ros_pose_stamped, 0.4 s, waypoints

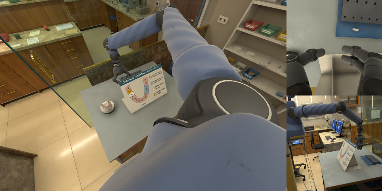R 774 -455 992, -16 -3 -99, -23 -97 6, 44, tips 0 -37 162, 15 29 160, -15 31 160. Base. Head -45 52. Camera 112 -62 1739, 43 -43 -79, -71 -71 0
pose: {position: {x: 0.7743, y: -0.4553, z: 0.9924}, orientation: {x: 0.990, y: -0.118, z: -0.077, w: 0.023}}
gripper: {position: 0.0444}
thumb: {thumb_x: 0.0000, thumb_y: -0.0369, thumb_z: 0.1621}
index: {index_x: 0.0152, index_y: 0.0292, index_z: 0.1602}
middle: {middle_x: -0.0152, middle_y: 0.0308, middle_z: 0.1598}
base: {forward: 0.0000, left: 0.0000, turn_left: 0.000}
head: {pan: -0.787, tilt: 0.906}

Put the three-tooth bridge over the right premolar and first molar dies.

pose: {position: {x: 0.7860, y: -0.5190, z: 0.9574}, orientation: {x: 0.974, y: -0.207, z: -0.091, w: 0.017}}
gripper: {position: 0.0397}
thumb: {thumb_x: 0.0000, thumb_y: -0.0360, thumb_z: 0.1609}
index: {index_x: 0.0152, index_y: 0.0264, index_z: 0.1594}
middle: {middle_x: -0.0152, middle_y: 0.0272, middle_z: 0.1598}
base: {forward: -0.0001, left: -0.0001, turn_left: -0.001}
